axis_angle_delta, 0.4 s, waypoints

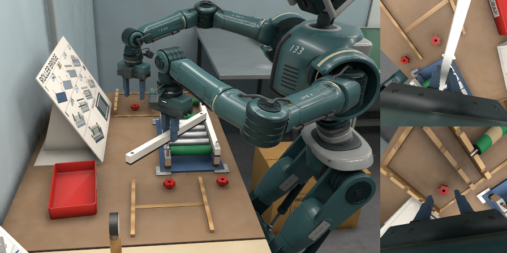R 576 -268 61, 0 1 -100, -87 50 0, 52. L 480 166 123, 0 0 -100, 73 -68 0, 15. Base. Camera 557 1135 647, -12 -88 -45, -99 12 3

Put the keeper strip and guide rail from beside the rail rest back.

right position: 0.0 0.0 0.0
left position: 0.1 -11.0 0.2; rotation: -0.01 0.00 1.00 28.2; gripper: 0.0
base: 0.0 0.0 0.0
